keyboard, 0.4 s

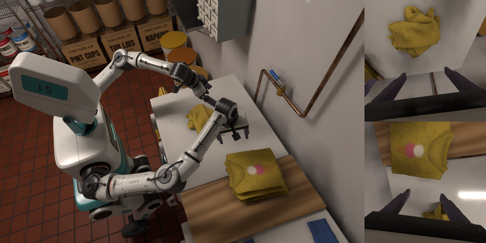R 132 844 483, 19 98 10, -98 20 -6, 100. L 65 798 695, 55 82 17, -30 0 95, 128. Base. Camera 947, -9 82 57, 99 11 0

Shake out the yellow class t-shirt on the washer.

R> d37 f29 s2 k4 q1 l3
